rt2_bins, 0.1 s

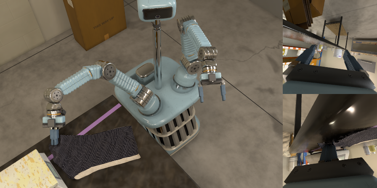R 148 -782 920, 59 -50 -64, 64 77 0, 3. L 486 -87 997, 72 -51 -47, 57 82 0, 93. Camera 1017 -846 2250, -50 33 -80, 62 78 -6

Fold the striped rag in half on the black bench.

0 128 128 129 128 128 128 246 128 128 128 128 128 128 3
